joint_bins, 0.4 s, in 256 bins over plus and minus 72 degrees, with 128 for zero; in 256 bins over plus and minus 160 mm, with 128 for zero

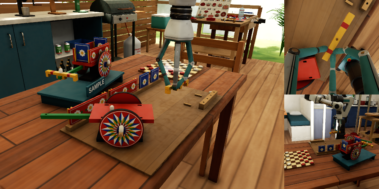R joints 109 62 -116 117 -89 76 52, 422 -233 141, 1 1 -100, -100 -2 -1, 9, tips 0 -17 199, 5 6 197, -4 6 196. Torso joints 334. Base. Camera 80 358 410, 57 -72 -41, -78 -63 2

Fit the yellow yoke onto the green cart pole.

126 101 135 110 136 127 109 0 128 128 128 128 128 128 128 128 128 128 128 128 128
